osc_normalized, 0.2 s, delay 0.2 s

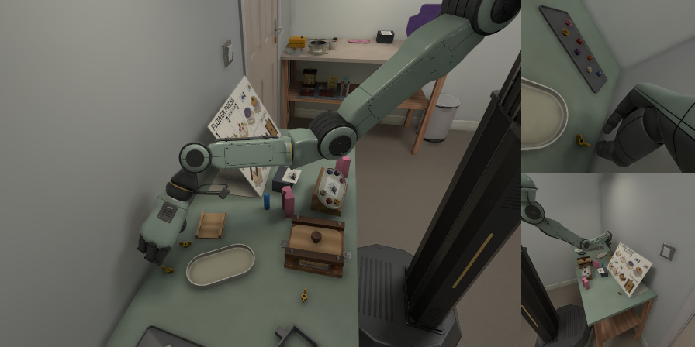R 689 472 79, 37 7 -93, -7 100 5, 6, tips 20 38 149, 21 74 150, 8 53 89, -13 49 80. Base. Camera 299 803 677, 27 -73 -62, -95 -31 -4

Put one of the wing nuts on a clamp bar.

[0.040, 0.009, -0.140, 0.000, 0.000, 0.000, 0.90, 0.000, 0.000, 0.000, 0.000, 0.000, 0.000, 0.000, 0.000, 0.000, 0.000, 0.000, 0.000, 0.000, 0.000, 0.000]
